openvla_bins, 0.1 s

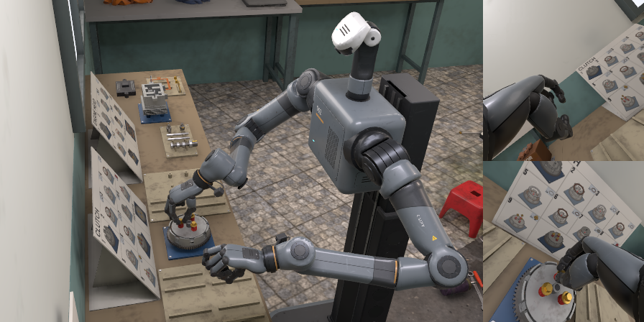R -185 177 1639, -9 84 53, -99 -1 -16, 6, tips 18 36 124, 24 56 124, 6 61 125, -13 41 62. L -71 276 1308, -68 63 37, 73 54 42, 13, tips 17 -26 108, 26 -67 110, 6 -44 75, -13 -40 67. Base. Camera 1154, 4 -83 -55

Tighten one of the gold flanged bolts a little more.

128 128 128 128 128 128 29 128 127 128 128 129 128 128 129 128 128 128 128 128 128 128 128 128 128 35 128 128 128 128 128 128 128 128 128 128 128 128 128 128 128
